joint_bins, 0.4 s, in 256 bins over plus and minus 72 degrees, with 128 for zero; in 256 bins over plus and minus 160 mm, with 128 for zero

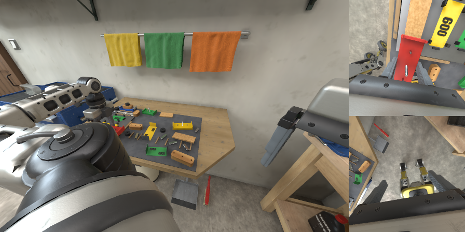R joints 120 10 -79 104 -57 97 -81, 278 29 282, 0 0 -100, 0 -100 0, 110. L joints 97 138 -90 103 88 -95 94, 72 614 86, 3 -2 -100, 77 64 0, 49. Torso joints 419. Base. Head 56 32. Camera 90 74 433, 47 70 -54, 83 -56 0

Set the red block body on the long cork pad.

128 128 128 128 128 128 128 255 128 122 130 91 127 127 99 96 128 128 128 128 128 128
